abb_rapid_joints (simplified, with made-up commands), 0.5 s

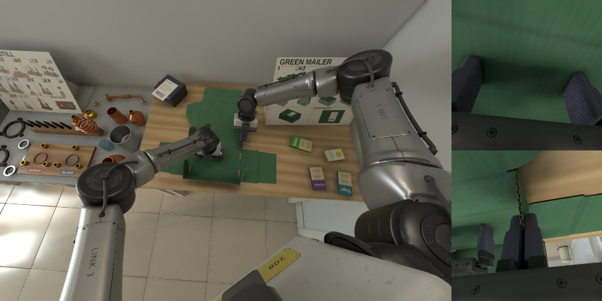R joints 79 48 -116 94 105 -61 74, 447 -268 848, -31 23 -92, -61 -79 1, 3. L joints 73 -6 -117 69 82 -61 45, 464 -104 795, 0 0 -100, -59 -80 0, 94. Torso joints 474. Base. Head -31 69. Camera 208 -29 1517, 31 -19 -93, -52 -85 0
T_ROB_R: MoveAbsJ [79.2,48.4,-115.5,93.7,104.9,-61.1,74.3], v10, fine, tool0;
T_ROB_R: g_MoveTo 2.7;
T_ROB_L: MoveAbsJ [73.1,-5.6,-117.3,69.4,81.8,-60.8,44.7], v10, fine, tool0;
T_ROB_L: g_MoveTo 93.6;
Set_torso [474.2];
Set_base [0.0,0.0,0.0];
Set_head [-31.4,68.8];

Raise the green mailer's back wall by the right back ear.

T_ROB_R: MoveAbsJ [83.0,48.7,-120.6,109.4,83.7,-56.8,97.6], v150, fine, tool0;
T_ROB_R: g_MoveTo 4.7;
T_ROB_L: MoveAbsJ [72.4,-5.6,-117.6,68.8,81.5,-60.3,45.0], v10, fine, tool0;
T_ROB_L: g_MoveTo 94.0;
